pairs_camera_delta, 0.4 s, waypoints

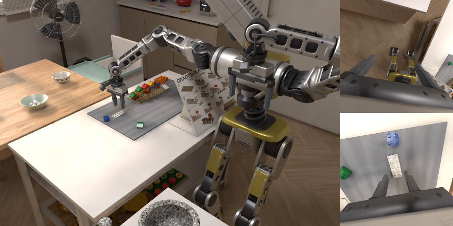R -271 -43 1730, 2 85 53, -80 -30 52, 44. L 241 -45 990, 1 85 52, -73 -35 59, 110. Base. Camera 924, -1 -85 -52

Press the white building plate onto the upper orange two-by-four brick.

R: position x=-9 y=+16 z=-5 rotation rx=-0.5 ry=-0.1 rz=+0.2 | L: position x=+0 y=+0 z=+0 | base forward=+0 left=+0 turn_left=+0.0
